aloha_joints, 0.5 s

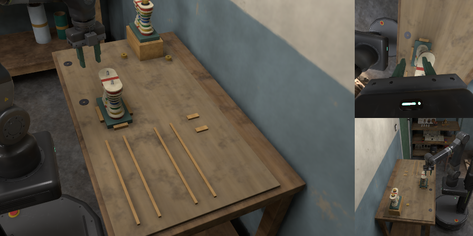R joints -38 5 102 0 73 111, 349 142 210, 0 0 -100, 95 30 0, 45. Torso joints 372. Camera 250 -843 823, 29 69 -67, 93 -36 4
[-0.665, 0.081, 1.784, -0.006, 1.277, 1.936, 0.41, 0.372]

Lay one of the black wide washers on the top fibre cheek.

[-0.848, 0.166, 1.967, 0.001, 1.003, 1.904, 0.38, 0.372]
